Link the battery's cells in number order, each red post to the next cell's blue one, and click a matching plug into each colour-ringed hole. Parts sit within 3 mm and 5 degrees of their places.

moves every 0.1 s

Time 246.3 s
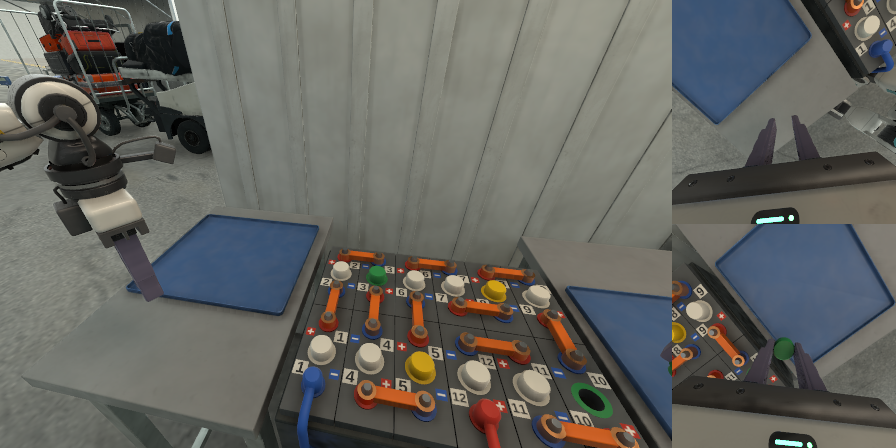C534 R621594300510599506556500417036e637537224 L426581326500600500573500432029e384533267

R444501495
R448504495
R454506496
R465508498
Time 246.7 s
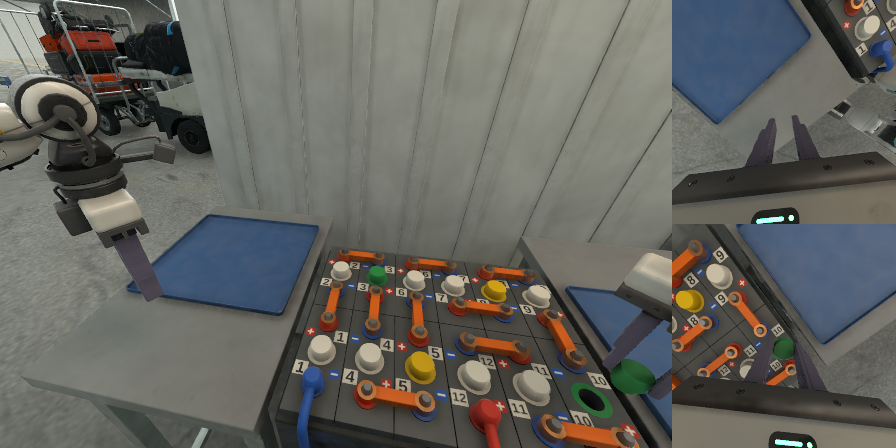C534 R600596298510599506556499417036e637538232 L426581326500600500573500432029e384533267

R477510499
R489511499
R497510499
R500506500
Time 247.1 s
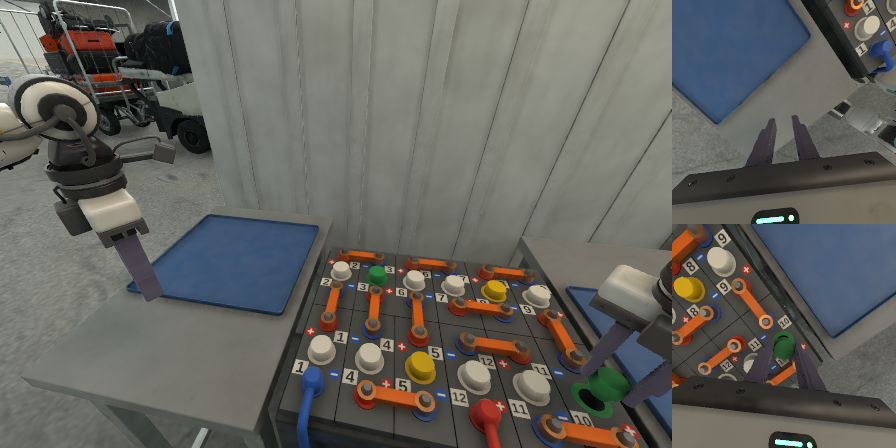C534 R596600298509599506556500417036e637539236 L426581326500600500573500431029e384533267

hold
R500500500
hold
R500502500
R501510501
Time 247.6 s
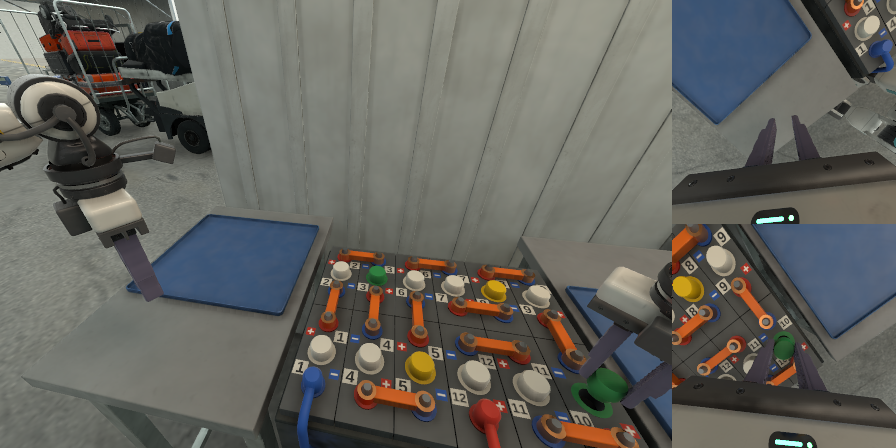C534 R596601298509599506556500417036e637539236 L426581326500600500573500432029e384533267

R501517501
R501518501
R500516500
R500512500
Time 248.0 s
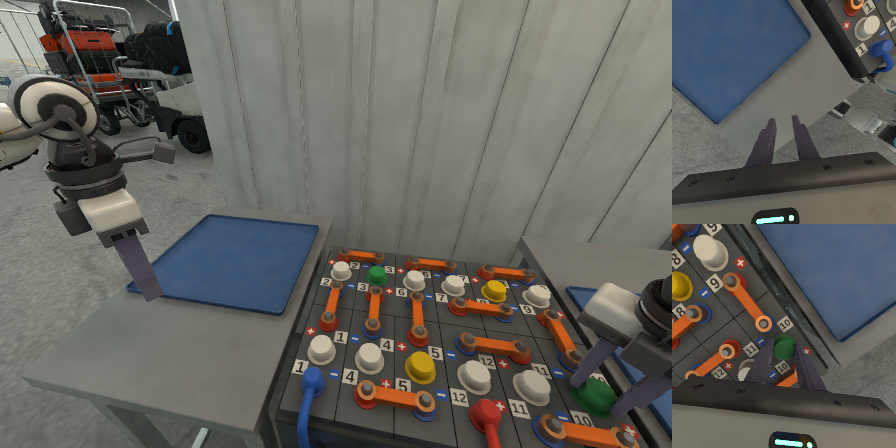C534 R596609298509599505556500417036e637539236 L426581326500600500573500432029e384533267

R500510500
R500509501
R501511501
R501512501
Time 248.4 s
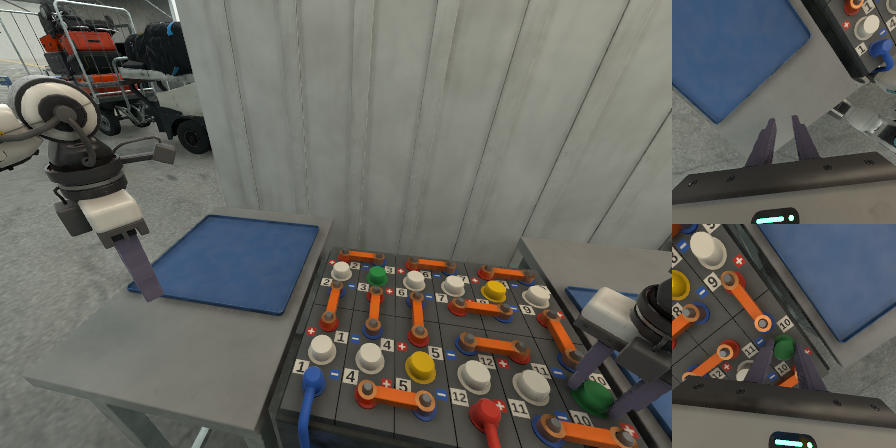C534 R597610298509599506556500417037e638539236 L426581326500600500573500432029e384533267

R501510501
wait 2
R500504500
R500500500
R500499500
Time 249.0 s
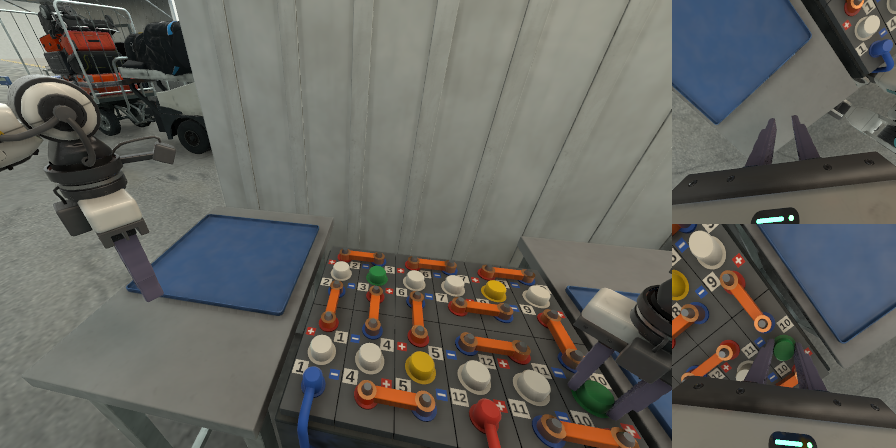C534 R596610298509599506556500417036e637539236 L426581326500600500573500432029e384533267

hold
hold
hold
R500499500500500500514
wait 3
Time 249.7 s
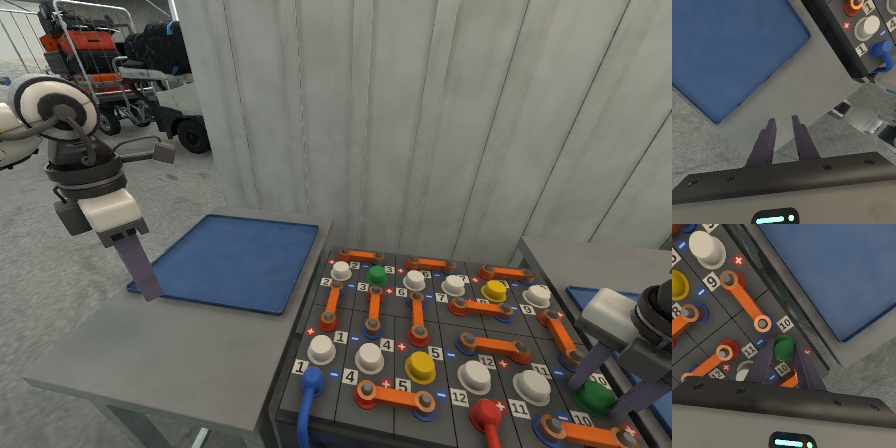C534 R596610298509599506556500417037e637539236 L426581326500600500573500432029e384533267

hold
hold
hold
hold
R500492500
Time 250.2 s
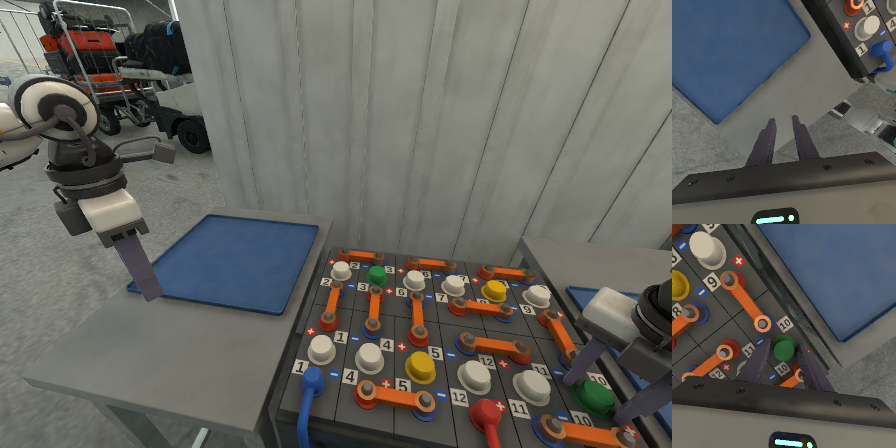C534 R596610298509599506556500417050e637539236 L426581326500600500573500431029e384533267

R500481500
R500470500500500501500
R502462500499500501500
R507457499498500501500e501502501
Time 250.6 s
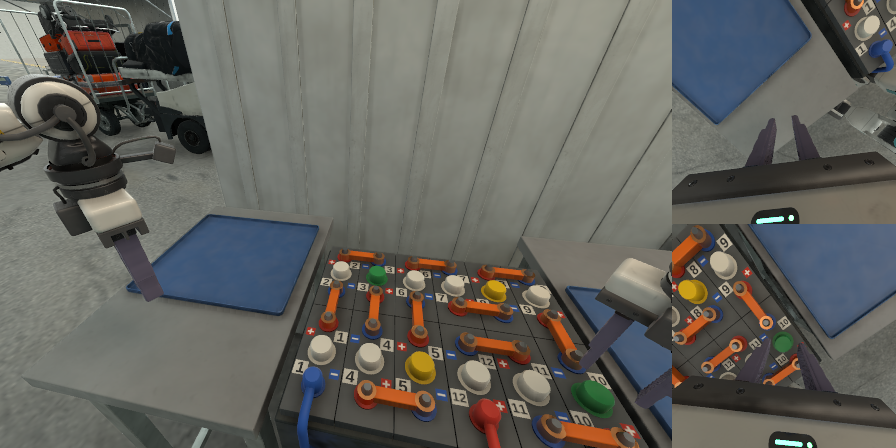C534 R597595298508600505556500417050e637538235 L426581326500600500573500432029e384533267

R514458497498500502500e501502498
R525465495498500502500e502501488
R536474493498500502500e501498481
R543486491498500502500e501499475
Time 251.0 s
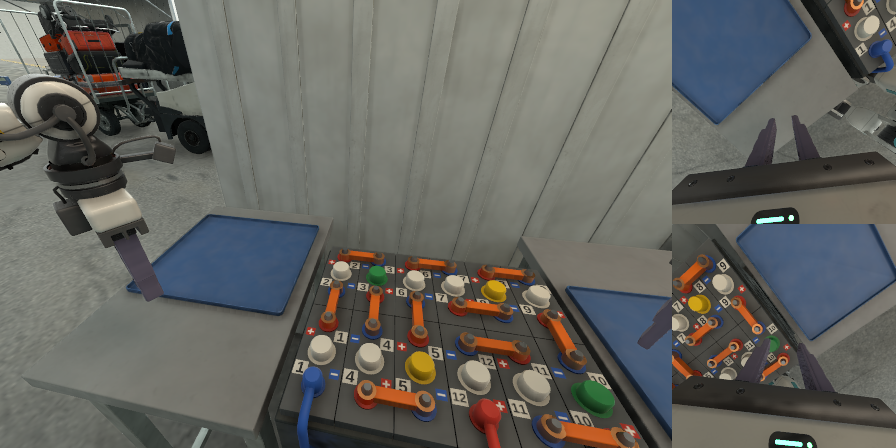C534 R609581295504600503556500417050e638538231 L426581326500600500573500431029e384533267

R546495491499500502500e500501473
R547500491499500501500
R546501491498500501500
R541501492498500501500e498490484
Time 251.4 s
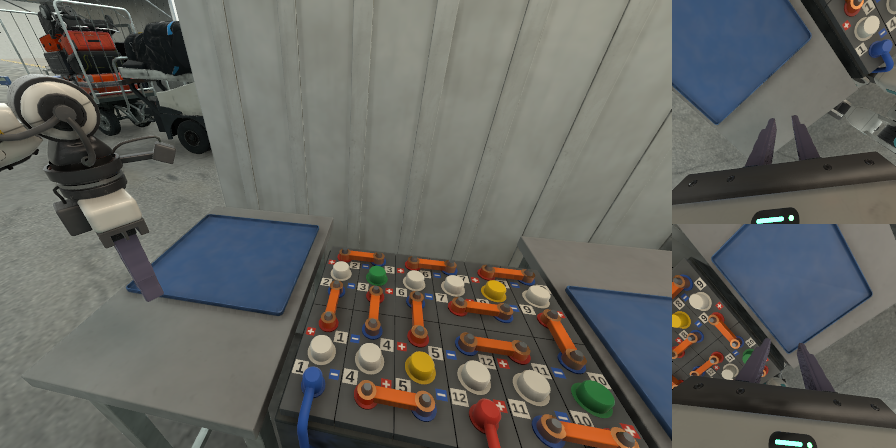C534 R629581291501600501556500417050e637538221 L426581326500600500573500432029e384533267

R534500493499500501500e497483487
R523499495e498488492
R514499497e499495497
Re499495498
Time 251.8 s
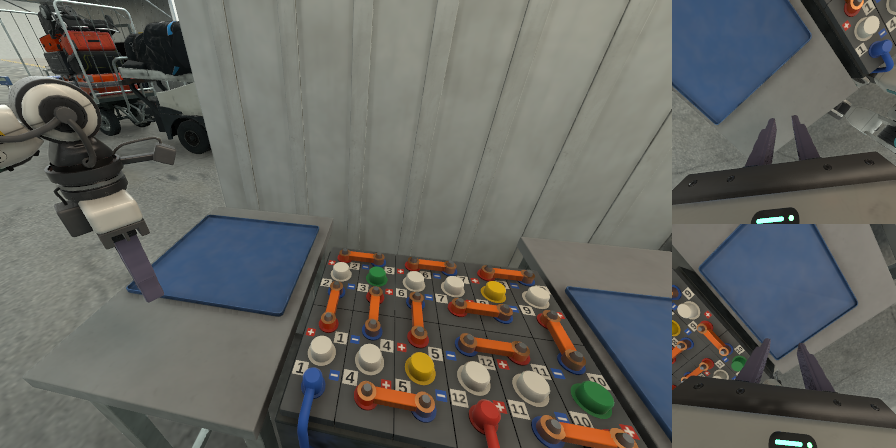C534 R638581289500600500556500417050e636534217 L426582326500600500573500432029e384533267

R502501500
hold
hold
hold
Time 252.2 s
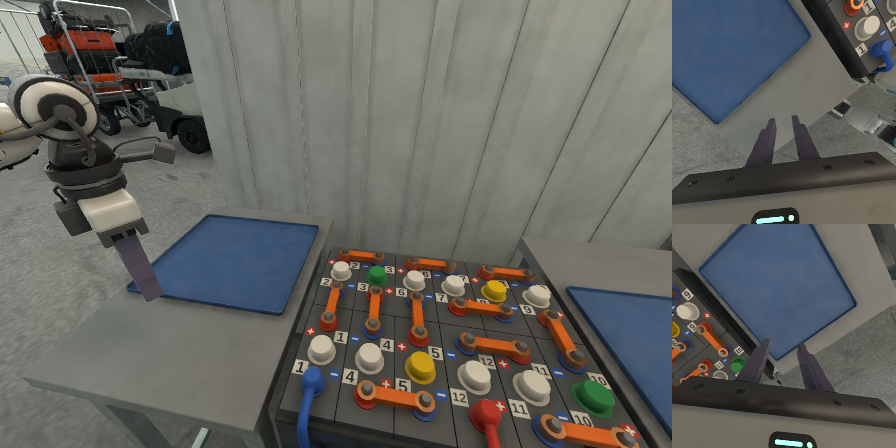C534 R638581289500600500556500417050e636533217 L426581326500600500573500432029e384533267

hold
hold
hold
hold
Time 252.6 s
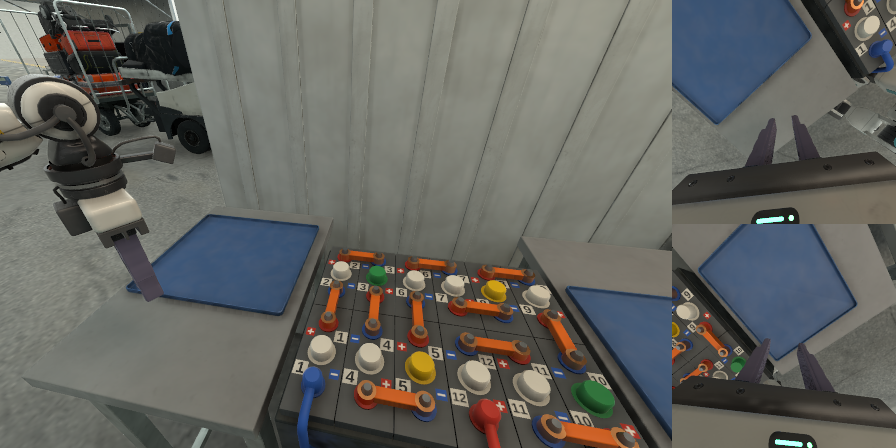C534 R638581289500600500556500417050e636533217 L426581326500600500573500432029e384533267

done
